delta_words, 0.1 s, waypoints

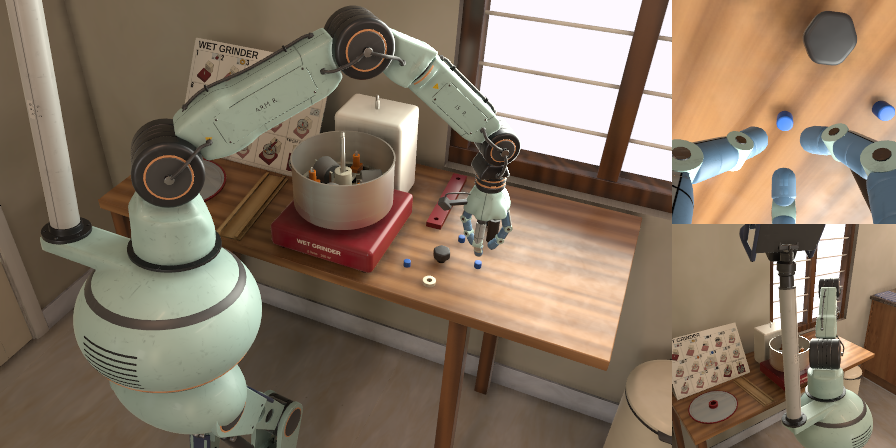R 293 914 1117, 0 100 -1, 39 1 92, 28, tips 0 -22 147, 19 11 147, -19 11 146. Base. Camera 979, -1 61 79, 100 2 0

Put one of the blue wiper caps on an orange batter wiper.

R left 1 down 36 tipaway 0 open 1t500500500i500500500m500500500 B500500500
